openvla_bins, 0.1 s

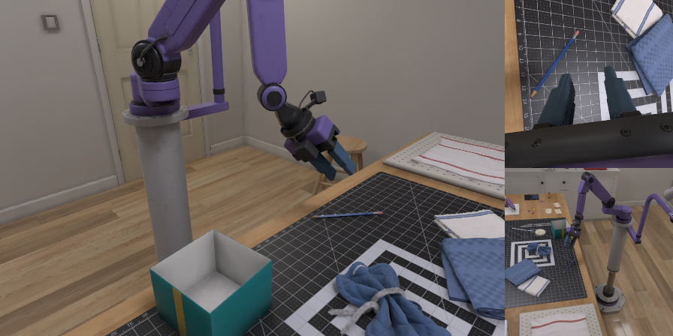R 183 4 690, 68 64 35, 62 -26 -74, 38. Camera 434, -1 -91 -41

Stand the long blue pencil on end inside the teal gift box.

126 132 133 136 137 132 103
